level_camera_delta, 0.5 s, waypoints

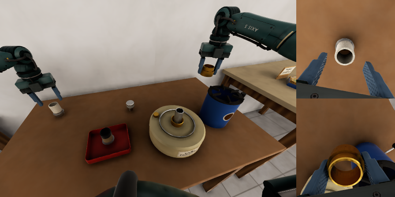R 282 235 496, 0 100 0, 99 0 -15, 57. L -461 339 403, 2 100 0, 85 -1 52, 66. Base. Head -9 39. Camera 439, 0 63 78, 100 0 0

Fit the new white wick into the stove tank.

R500500500500500500490 L489503508500499501500 B500500500
